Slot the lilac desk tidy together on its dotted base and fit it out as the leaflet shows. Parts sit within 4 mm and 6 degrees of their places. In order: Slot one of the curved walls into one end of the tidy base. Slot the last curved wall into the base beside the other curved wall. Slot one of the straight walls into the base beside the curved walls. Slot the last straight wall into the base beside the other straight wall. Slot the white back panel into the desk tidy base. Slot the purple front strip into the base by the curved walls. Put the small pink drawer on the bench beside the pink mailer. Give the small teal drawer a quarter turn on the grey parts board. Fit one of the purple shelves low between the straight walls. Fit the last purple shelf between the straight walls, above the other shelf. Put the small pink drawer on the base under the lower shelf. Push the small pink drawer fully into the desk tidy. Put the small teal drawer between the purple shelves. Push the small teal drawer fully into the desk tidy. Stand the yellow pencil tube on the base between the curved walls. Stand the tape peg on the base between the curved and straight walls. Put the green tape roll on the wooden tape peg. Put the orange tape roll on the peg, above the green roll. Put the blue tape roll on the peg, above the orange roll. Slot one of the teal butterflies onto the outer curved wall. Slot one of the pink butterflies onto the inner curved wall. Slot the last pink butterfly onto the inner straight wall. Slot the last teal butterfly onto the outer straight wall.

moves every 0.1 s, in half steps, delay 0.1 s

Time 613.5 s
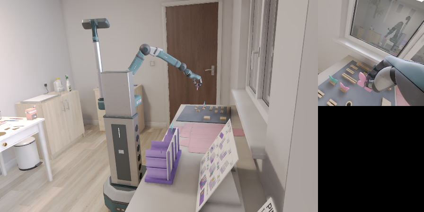C516 R581597750515594532596493475000t516540624i522553625m504553625e467510726

B436500497
B434500496
B432500496
B430500496
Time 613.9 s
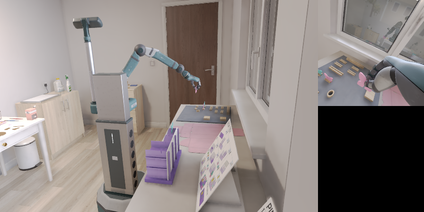C516 R573597721515594531596493474000t516540624i522553625m504553625e459510699

B428500497
B427501497
B426501496
B426500498
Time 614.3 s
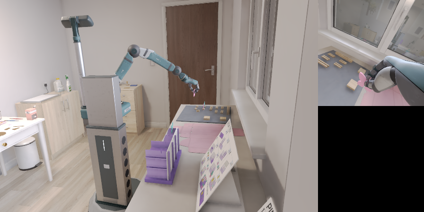C516 R566597694515594531596493473000t516540624i522553625m504553625e450510668

B426500498
B426500497
B426500496
B426500496
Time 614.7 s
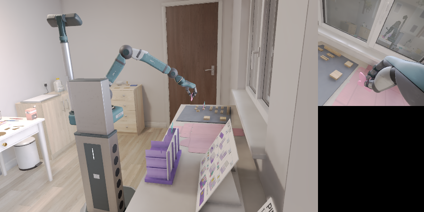C516 R556597661516594531596493472000t516540624i522553625m504553625e440510636

B427501496
B429501497
B430500498
B432500499
